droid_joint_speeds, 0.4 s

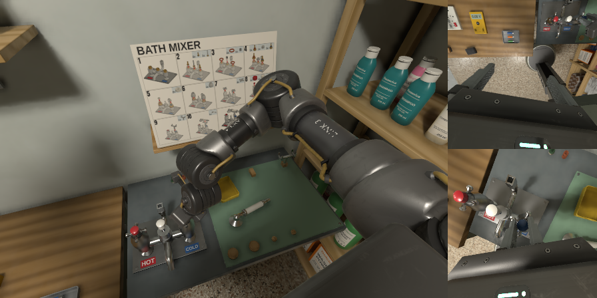R joints 88 17 -115 118 -59 -38 -22, 477 -79 167, 39 19 -90, 45 -89 1, 23. L joints 152 36 -122 123 -72 45 146, 400 271 531, 0 0 -100, -39 -92 0, 110. Torso joints 925. Base. Head -27 43. Camera 123 -38 762, 65 -33 -69, -46 -89 0

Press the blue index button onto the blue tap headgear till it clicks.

[0.00, 0.00, 0.00, 0.00, 0.00, 0.00, 0.00, 0.66, 0.00, 0.00, 0.00, 0.00, 0.00, 0.00, 0.00, 0.00, 0.000, 0.000, 0.000, 0.000, 0.00, 0.00]
